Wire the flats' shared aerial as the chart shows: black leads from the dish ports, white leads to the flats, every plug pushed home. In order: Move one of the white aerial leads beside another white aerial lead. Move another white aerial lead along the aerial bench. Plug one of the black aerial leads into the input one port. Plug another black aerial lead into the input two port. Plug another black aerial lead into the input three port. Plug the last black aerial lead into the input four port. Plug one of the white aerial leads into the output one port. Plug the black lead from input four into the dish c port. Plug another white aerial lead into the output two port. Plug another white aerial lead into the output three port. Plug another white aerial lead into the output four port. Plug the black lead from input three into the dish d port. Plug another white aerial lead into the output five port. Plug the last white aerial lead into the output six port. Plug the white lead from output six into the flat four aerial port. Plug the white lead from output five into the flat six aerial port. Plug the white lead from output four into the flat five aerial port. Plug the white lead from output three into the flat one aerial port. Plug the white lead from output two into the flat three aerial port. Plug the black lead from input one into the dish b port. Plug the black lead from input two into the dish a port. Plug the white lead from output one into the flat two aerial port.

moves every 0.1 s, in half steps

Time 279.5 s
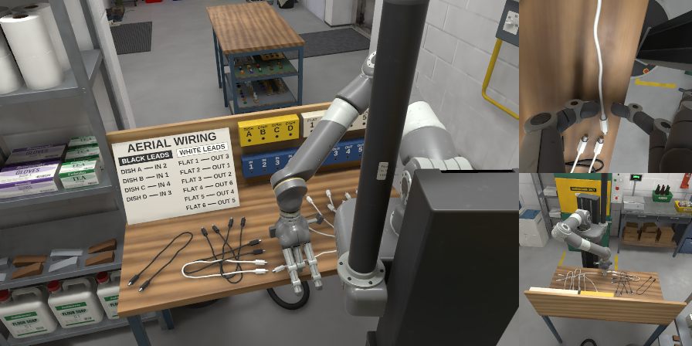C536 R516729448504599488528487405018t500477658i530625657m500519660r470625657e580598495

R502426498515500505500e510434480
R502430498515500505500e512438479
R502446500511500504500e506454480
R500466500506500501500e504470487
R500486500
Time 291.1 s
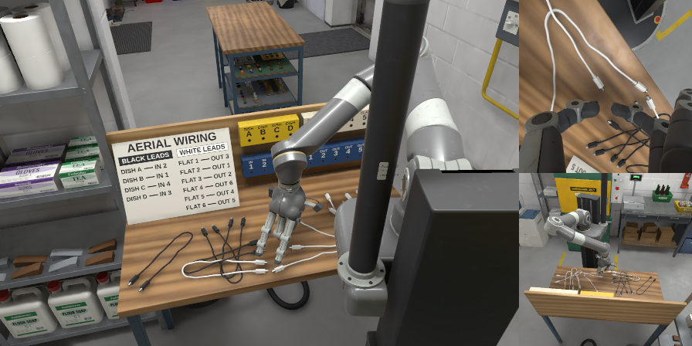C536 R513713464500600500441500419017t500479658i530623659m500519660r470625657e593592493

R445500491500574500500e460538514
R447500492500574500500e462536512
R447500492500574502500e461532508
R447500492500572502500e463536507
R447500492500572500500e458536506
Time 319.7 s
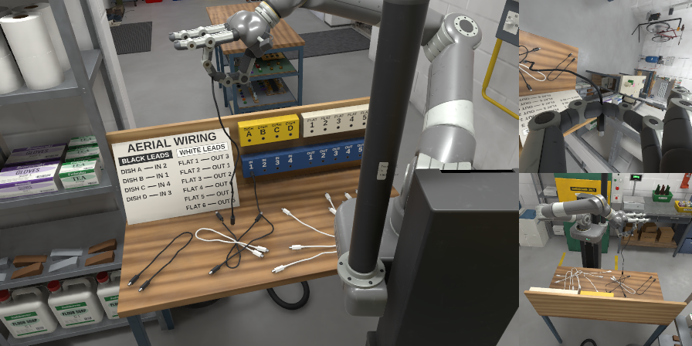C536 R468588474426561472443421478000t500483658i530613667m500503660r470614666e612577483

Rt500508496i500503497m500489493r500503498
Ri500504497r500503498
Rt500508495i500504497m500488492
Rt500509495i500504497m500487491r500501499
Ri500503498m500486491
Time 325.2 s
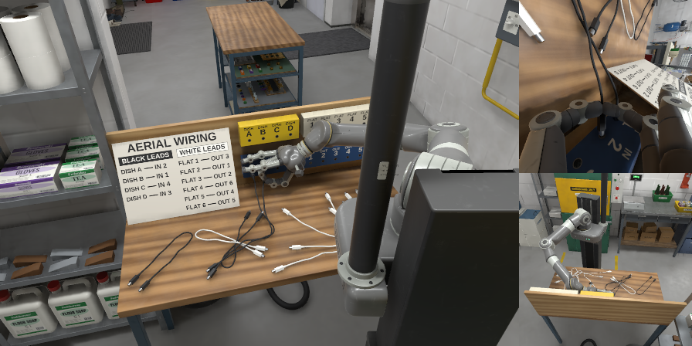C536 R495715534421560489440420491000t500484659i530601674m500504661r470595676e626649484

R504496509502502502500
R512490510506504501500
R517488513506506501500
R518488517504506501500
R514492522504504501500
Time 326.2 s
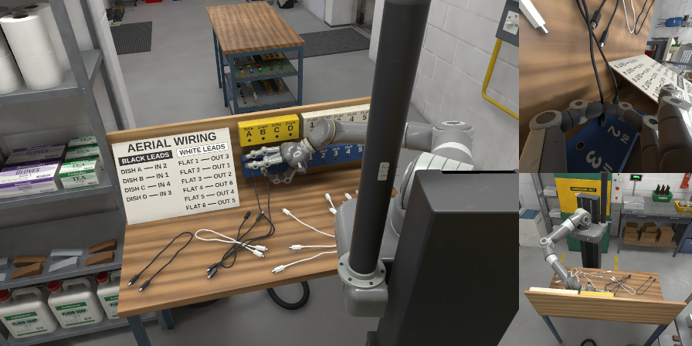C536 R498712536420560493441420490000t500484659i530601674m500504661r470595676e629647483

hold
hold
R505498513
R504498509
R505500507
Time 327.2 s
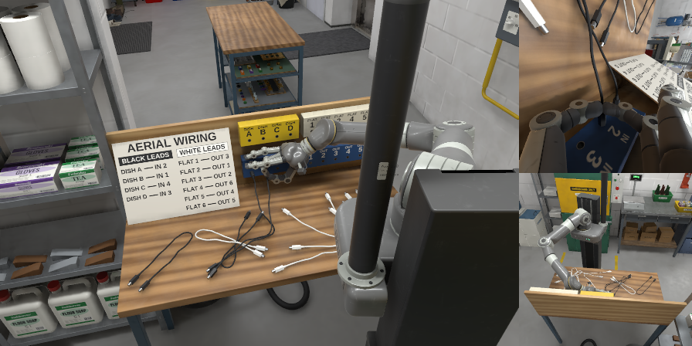C536 R498712536420560494441420490000t500484659i530601674m500504661r470595676e630647483

Rt500513491i500506497m500480484r500502499
Rt500507495i500514490m500492491r500513493
Rt500498498i500519486m500508497r500520488
Rt500495499i500514490m500515499r500521487
Rt500493501i500512490m500515500r500519487
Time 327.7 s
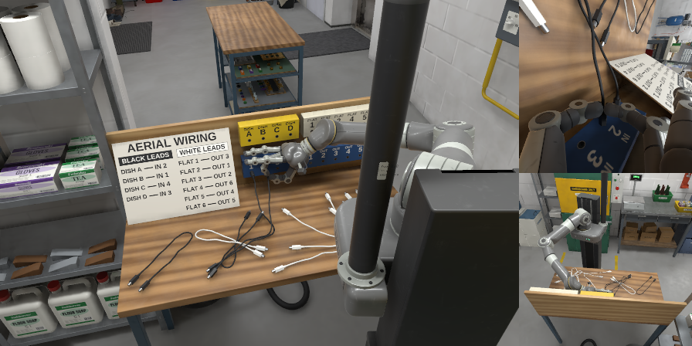C536 R498712537420560495441420490003t500483657i530618663m500510659r470612667e630647483

Rt500495501r500513490
Rt500498500m500504500
hold
R507496496i500501499m500499500
R520486490
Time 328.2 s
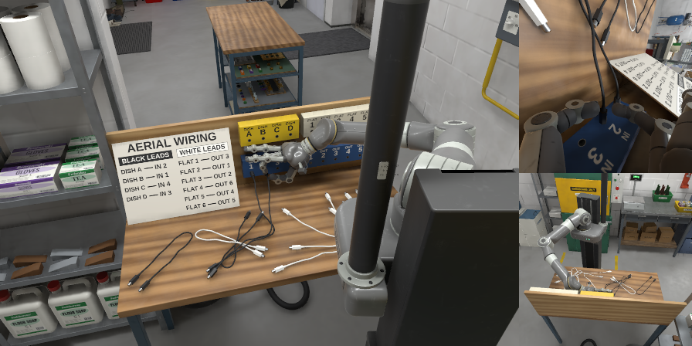C536 R499712537420560495440420490018t500479658i530624657m500520660r470624657e631647482

R531480482
R534478477499500496500
R526482466502500487500e529458492
R511488451502500471500e508424511
R500496439502504461500e478382531
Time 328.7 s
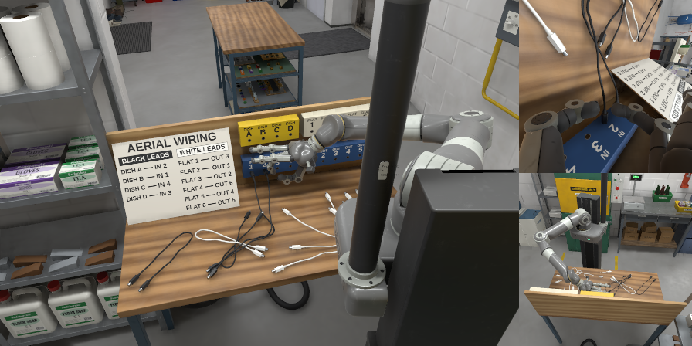C536 R506707528427569496432427489017t500479658i530624657m500519660r470625657e638636481

R489502437502508457500
R482504438502510457500
R478504439500512459500
R468506439498518458500e382404532
R454508442496526458500
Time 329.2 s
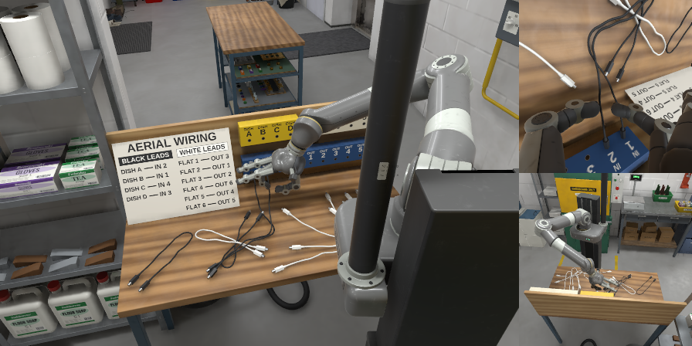C536 R502709513456590502410456497017t500479658i530624657m500519660r470625657e615602491

R446510441494530458500
R442512442492532459500
R446512445490530461500
R458508455492522469500
R475504468494514479500
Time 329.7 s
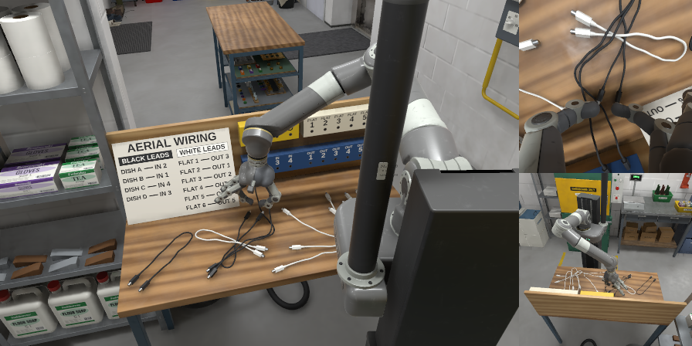C536 R488713497495600502404495527017t500479658i530624657m500519660r470625657e577594494

R491500484496506489500
hold
hold
hold
R502522502506494499500t500497500m500503500e495514503
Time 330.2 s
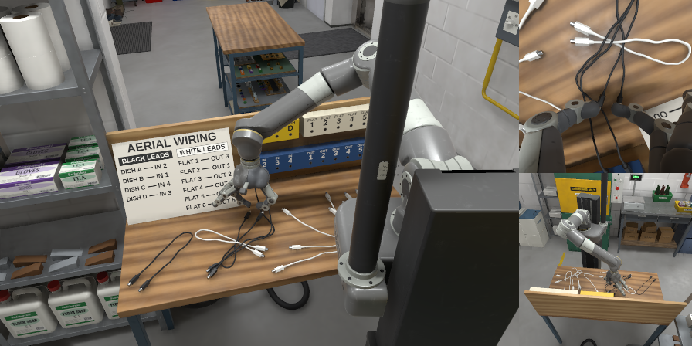C536 R487713495500600500405500530017t500479658i530624657m500519660r470625657e572594493

R503546504512490498500
R503558504514490497500
R503558504514490497500
R502550502510492498500
R500540502506496501500
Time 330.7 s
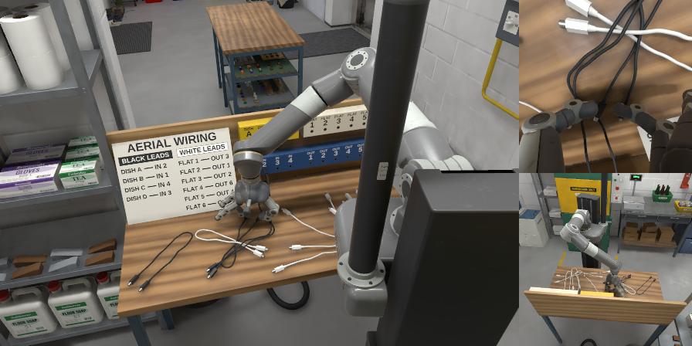C536 R487727496503599510402500521023t500476658i530624657m500522660r470625657e565599494

R500532500
R502526500
R500516500e496518503
hold
R502500500500500500500
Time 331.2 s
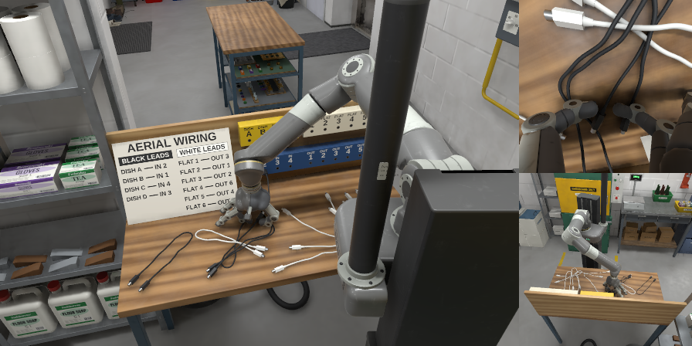C536 R487733496502599512402500521023t500476658i530624657m500522660r470625657e563603494

hold
Rt500505500m500496500
Rt500506500m500495500
hold
Rt500504500m500495500
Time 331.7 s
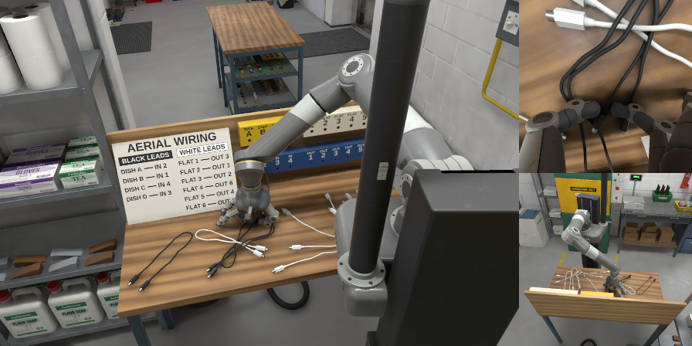C536 R488733496502599512402500521014t500480658i530624657m500518660r470625657e564603494

Rt500503500m500495500
Rt500503500m500495500
Rt500503500m500495500
Rt500498500m500495500
Rm500495500
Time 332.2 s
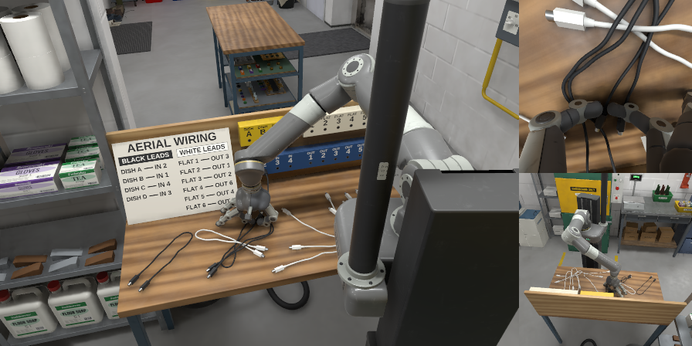C536 R487733496502599512402500521006t500483658i530624657m500512660r470625657e564603494

Rm500495500
Rm500495500
Rm500494500
Rm500494499
Rt500504499i500499501m500496497r500499501
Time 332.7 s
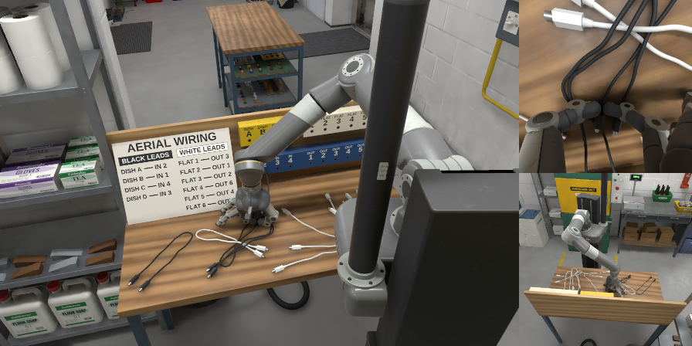C536 R487733496502599512402500521003t500480658i530624657m500506661r470625657e564603494

R500502500t500510496i500495504m500488492r500494505
Rt500515493i500493506m500482487r500493506
R500500500t500515492i500492506m500480485r500492506
R500492500i500492506m500480486r500492506
R502482500i500492506r500492506
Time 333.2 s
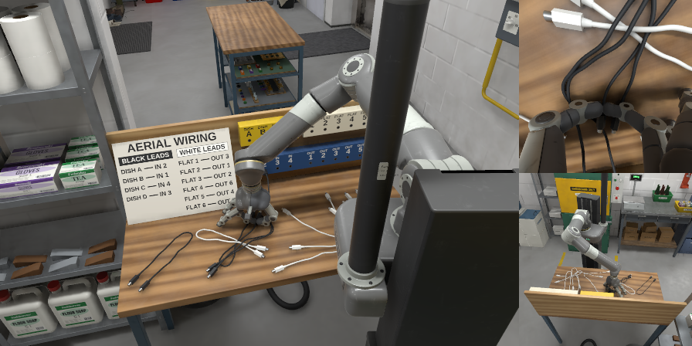C536 R487732496502599512402499521000t500484657i530619661m500505660r470616664e564603494

R502470500494500499500t500511494i500492506m500483489r500492505
R500460500486500503500t500509496i500492505m500486492r500492505
R501462504484500503500t500507497i500493505m500489494r500492505
R501468504486500503500t500505498m500493496r500497502
R500482500490500502500t500504498i500501500m500494497r500503498
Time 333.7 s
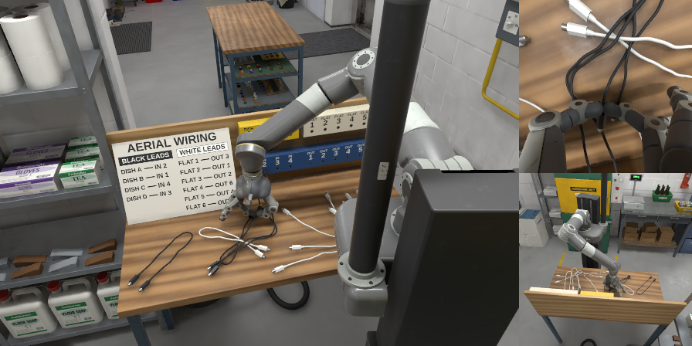C536 R488723496500600502402500521000t500484658i530608669m500506661r470605671e570599495

Ri500504498r500507496
Ri500506496r500508495
Rr500506496
R500496500i500504497r500504497
R500476500500498502500e512490500
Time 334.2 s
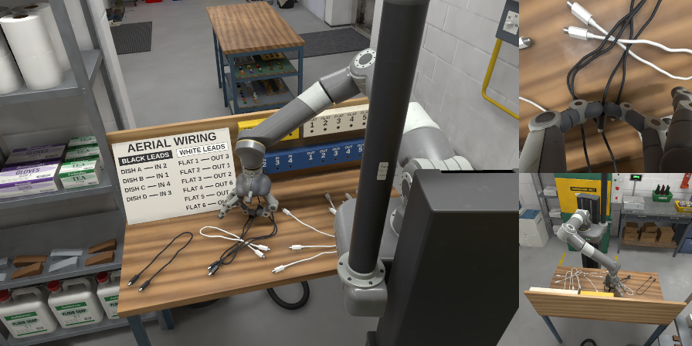C536 R487722496500600500402500521000t500483658i530614666m500506661r470614666e571599495

R500450500501498504500e526474497
R502420500502496510500e537454491
R502396500503494514500e556438485
R500378498502490522500e578440482
R497374496502488530500e596448479
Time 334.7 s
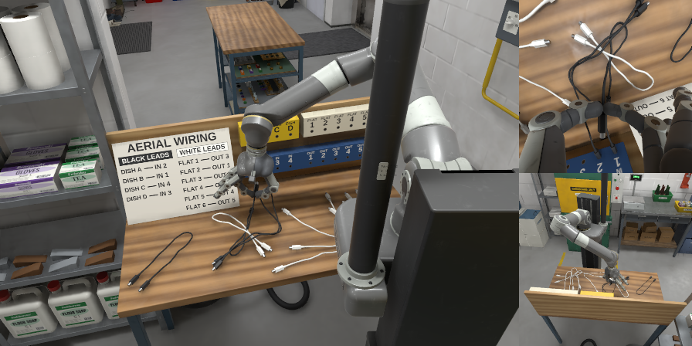C536 R487698496487599502402487515000t500484658i530615665m500506661r470615665e585586492

R498372498503488536500m500493496e607462475
R497372496502488538500t500505498i500499501e611480474
R495372495501486536500i500498501m500491495r500499501e606498477
R493372497501486535500t500506497i500497502m500491494r500498502
R491372498498488531500t500506497i500497502m500490494r500497502
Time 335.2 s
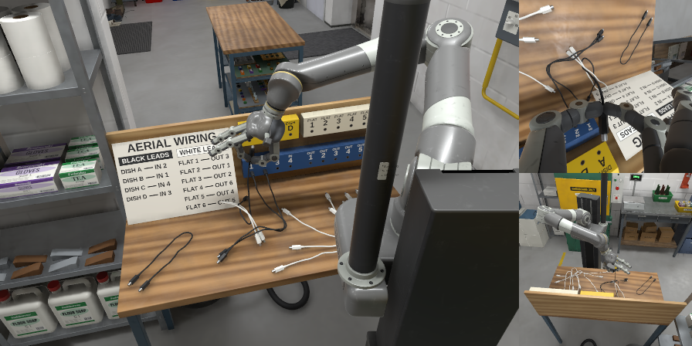C536 R485662495455589502411455502000t500484658i530613666m500506661r470615665e612580484

R491370496497488527500t500507496i500498502m500489493r500496502e558514484
R489372496497488525500i500497502e543518491
R489370498496490523500t500508496i500497502m500488492r500497502e531514494
R489370498496490521500m500487492e520512496
R489372496498488521500i500497501m500486491r500497502e510512500
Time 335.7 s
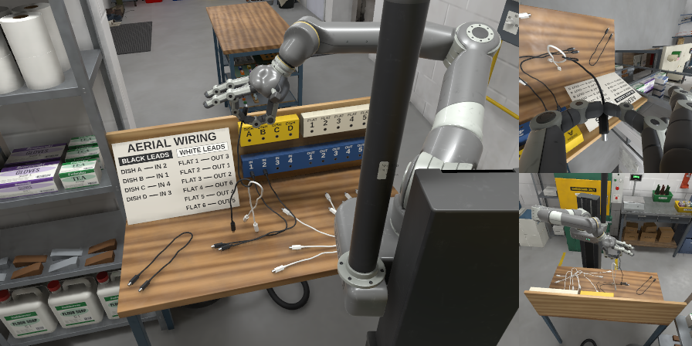C536 R482626493436577495423436494000t500485658i530610668m500505661r470610668e623582480

R489372498496488521500t500509495i500497502r500497502e503510504
R489372496496488521500i500497502m500485490r500497502e495506505
R480376492496488521500t500510495i500497502m500484490r500497502e482504510
R473388487496490519500t500510494i500497502m500483489r500497502e472500514
R480434490496494511500t500511494i500497502r500497502
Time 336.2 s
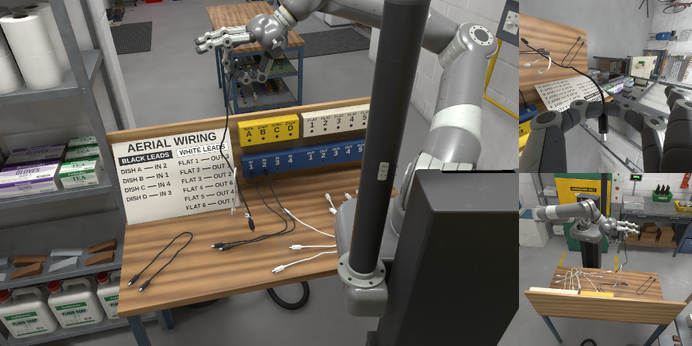C536 R477592491424564486437423488000t500485658i530605671m500505661r470606671e620582482

R493478497t500512493i500497502m500482488r500497502
Ri500497502m500481487r500496502
Ri500497501
Rt500513492i500498501m500480486r500497501
Ri500498501m500479486r500497501
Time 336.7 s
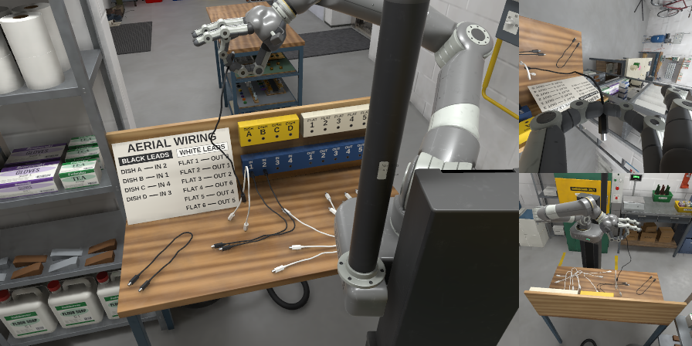C536 R476589491423562485439422488000t500485658i530601673m500505661r470601674e620582482

Rt500514492i500497501m500479485r500497501
Rt500514491i500496502m500478484r500497501
Rt500515491i500496502r500497501
Ri500497501r500498501
Rr500498501
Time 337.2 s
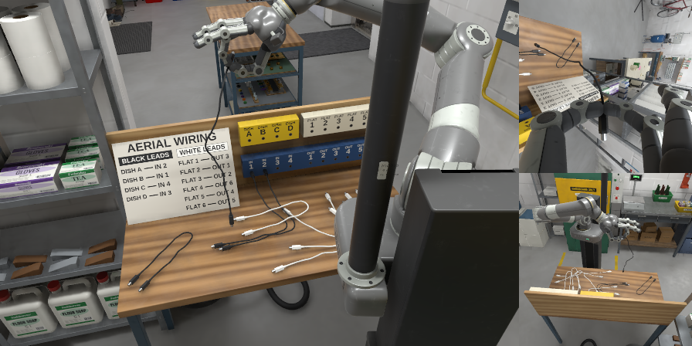C536 R476589491423562485439422488000t500485658i530596676m500505661r470596675e620582482

hold
hold
hold
Ri500499501m500477484
hold
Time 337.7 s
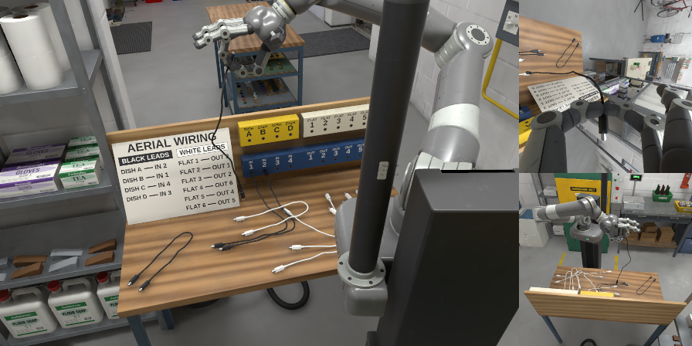C536 R476589491423562485439422488000t500485658i530595676m500505661r470595676e620582482

hold
hold
hold
hold
R459496478499496504500
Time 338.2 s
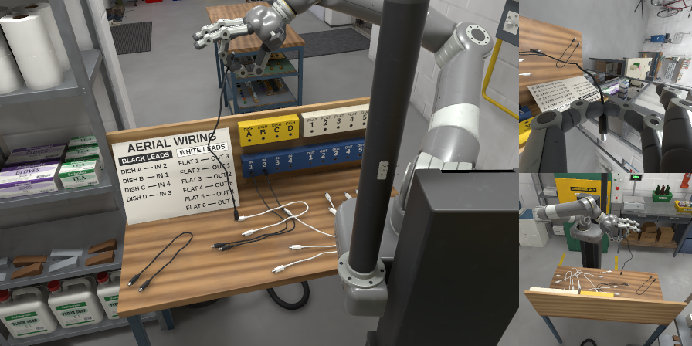C536 R476589491423562485439422488000t500485658i530594677m500505661r470595676e620582482

R419496453499492506500
R401512444500492502500
R406530445500492502500e424498519
R426556458500494502500e441520522
R451580477500496502500
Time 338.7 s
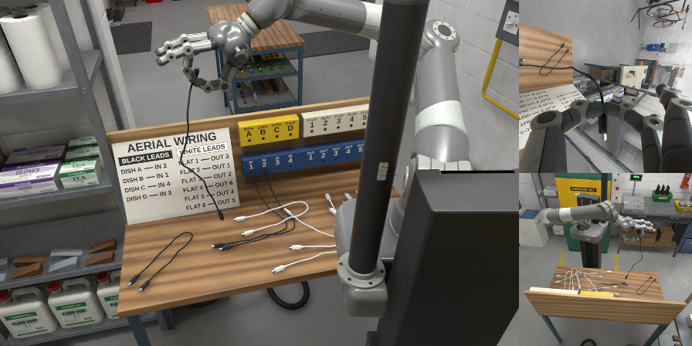C536 R453596478423561479441421484000t500485658i530594677m500505661r470595676e601582488

R485594499m500478484
R520602518t500512493i500502499m500481487r500501500
R543600532t500510494i500505498m500485490r500504499e547564513
R551596539t500507496i500508496m500488493r500507497e553568510
R558594546t500505497i500510494m500492495r500510495e560568502
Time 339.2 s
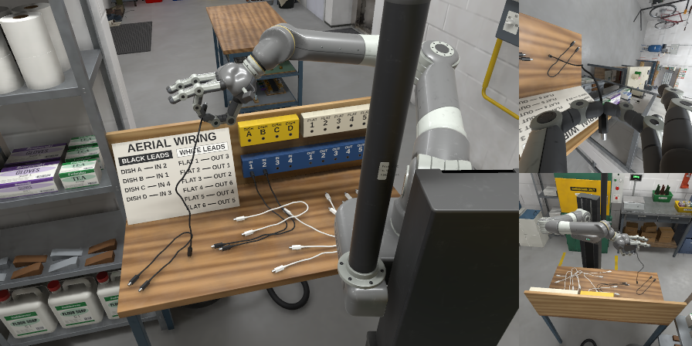C536 R458622483423560479443420484000t500485659i530598675m500505661r470599675e609597492

R567592552i500512493m500493496r500511493
R575588559i500511493r500511493
R575586561i500509494r500509494
R573588559i500506496r500506496
R571592557r500504497e551560480
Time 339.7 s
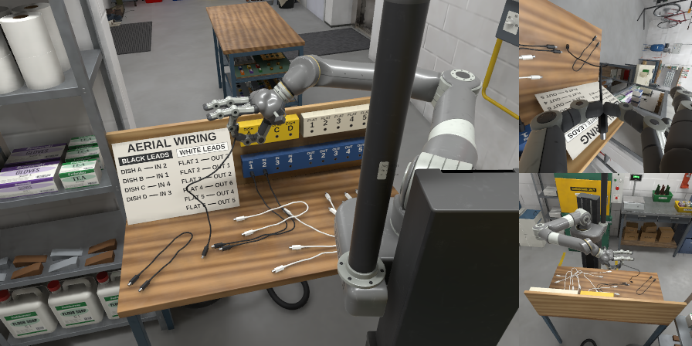C536 R478648498422559478443420484000t500485659i530613666m500505661r470613666e627615488

R568596554i500503498
R563600551e533558481
R561602549e529558480
R558602548r500501500e526556478
R556598544e520550480
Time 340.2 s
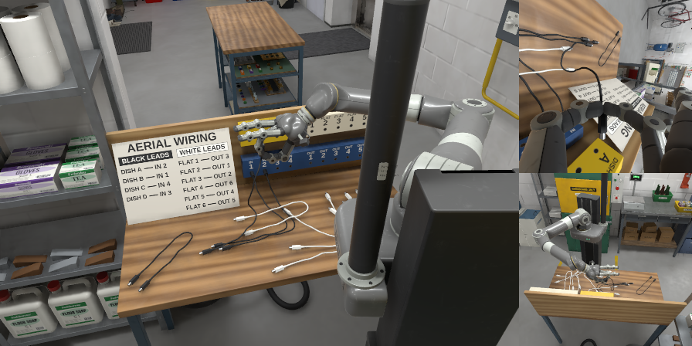C536 R496676513422559478443419484000t500485659i530616664m500505661r470615664e637633481

R549596539t500505498e513548483
R544594536502502498500e511542484
R539592531504504499500e509546482
R536588529504504499500e507544482
R533582530502504500500e500538488
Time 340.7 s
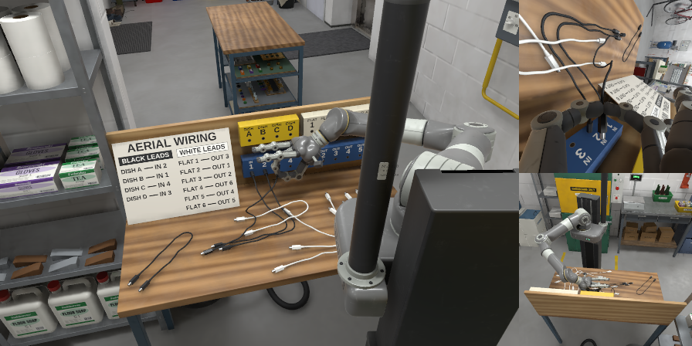C536 R508702522422559481443420483000t500485659i530616664m500505661r470616664e640647476

R519564535e491530496
R507544537502502498500
R497524537502502498500m500492495
R494514534t500505497i500499501r500499501
R496506519i500496503m500491495r500497502
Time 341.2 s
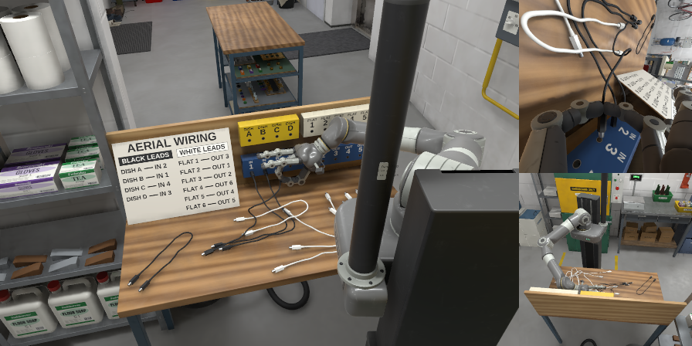C536 R510713532422560482442420484000t500485659i530616664m500505661r470616664e635652478

R499500506t500506496i500494504m500490494r500496503
R500498500i500492505m500489493
Rt500507496i500492505r500495503
Ri500493504m500488492r500495503
R498502500t500508495i500493504m500487492r500495503
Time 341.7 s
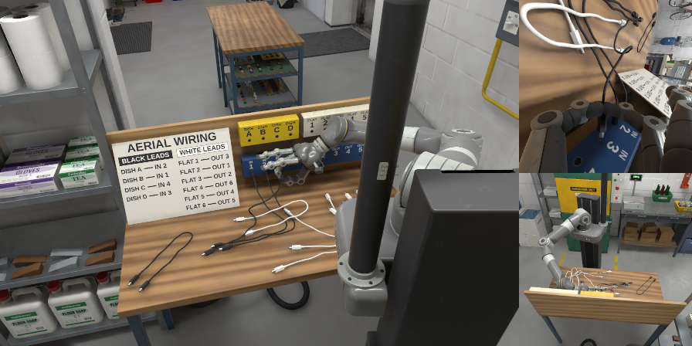C536 R510713533422560482442420484000t500485659i530606670m500505661r470609669e634652478

R487508507498506500500i500494504m500486491r500493504
R476512513496510499500t500509495i500494503r500493504
R482510514498508498500t500509494i500495503m500485490r500493504
R493504514t500510494m500484490r500494503
R498500511m500484489
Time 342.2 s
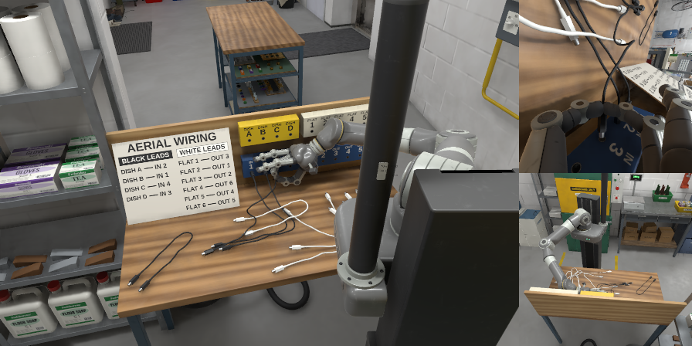C536 R507716536421560485441420488000t500485659i530598675m500505661r470600674e631653480

R498498509t500511493m500483488
R504494509502504500500m500482488
R515488513504510501500m500482487
R522486516507512503500t500512492i500501499m500481486
R520486520506510501500t500513492e522502486
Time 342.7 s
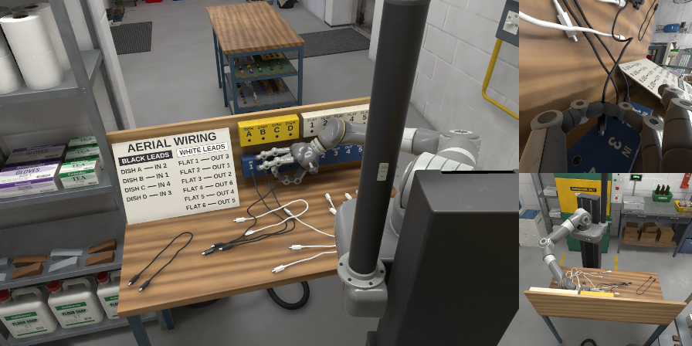C536 R507714537421560489441420490000t500485659i530597676m500505662r470598675e634652478

R517488523506506501500m500480485e513500491
R513490526504506501500t500514491m500479484e507498496
R514492528m500478484
R512494530t500515490i500499501m500478483r500499500
R510494531i500498501m500477482r500498501
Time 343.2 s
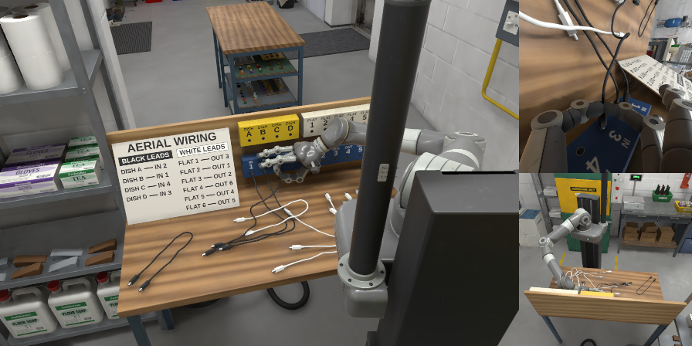C536 R509713538420560493441420491000t500485659i530598675m500505662r470598675e636653477

hold
R507494527
Ri500498501r500498501
R509496523
R510496518
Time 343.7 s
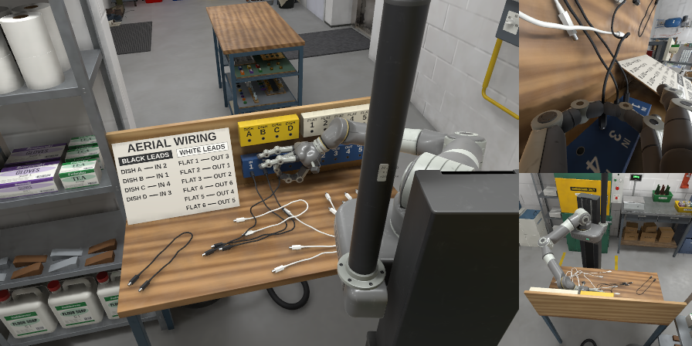C536 R509713538420560493441420491000t500485659i530595676m500505662r470595676e636653477

R509496515
hold
R507496513
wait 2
R508494519
R511492524
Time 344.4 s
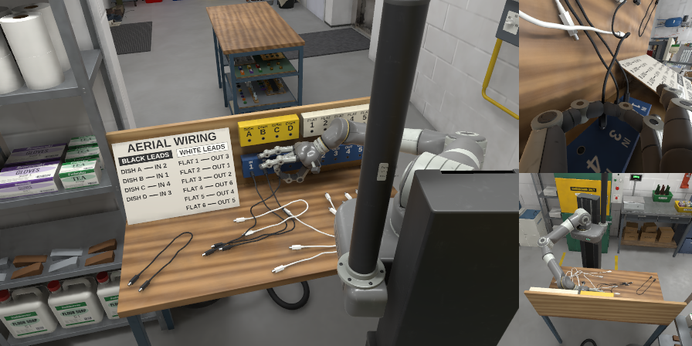C536 R509713538420560493441420491000t500485659i530595676m500505662r470595676e636653477

R512490528
R511490533
hold
hold
hold
hold
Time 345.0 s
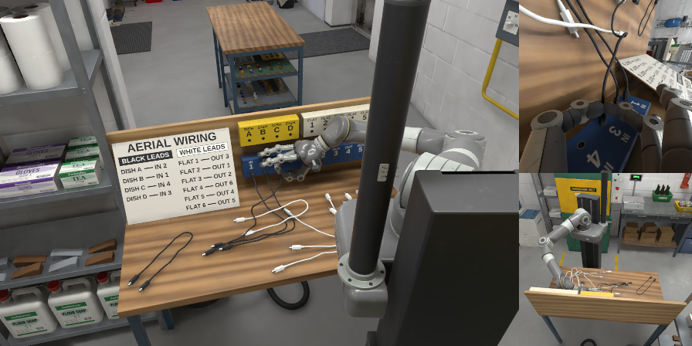C536 R510712539420560493441420491000t500485659i530595676m500505662r470595676e636652477

R507496517
R509496513
R508496509
R507496507
R507496505
